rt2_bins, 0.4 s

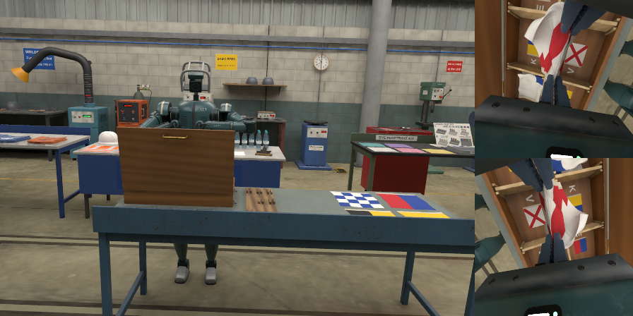R 368 -57 211, 25 14 -96, 97 -1 25, 4. L 373 37 212, 26 -15 -95, -96 1 -26, 4. Base. Camera 2498 331 663, -98 -1 -20, -2 100 3

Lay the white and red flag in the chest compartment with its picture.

0 128 128 128 128 128 128 255 128 128 128 128 128 128 243 128 121 128
